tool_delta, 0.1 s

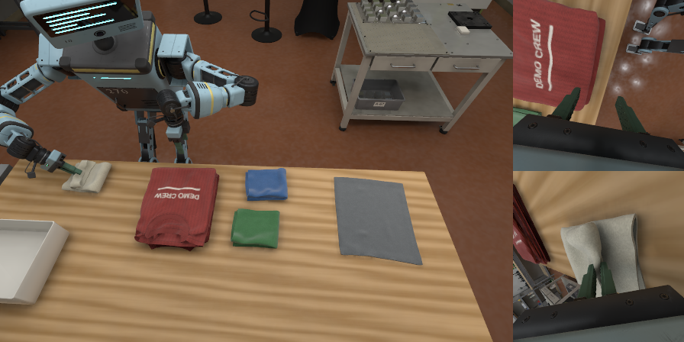R -792 938 684, 64 77 -2, -77 64 5, 10. L -302 799 723, 0 100 0, 4 0 100, 65. Base. Camera 981, -1 81 59, 100 1 0

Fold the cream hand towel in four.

R500497500501500500526 L500500500500500500500
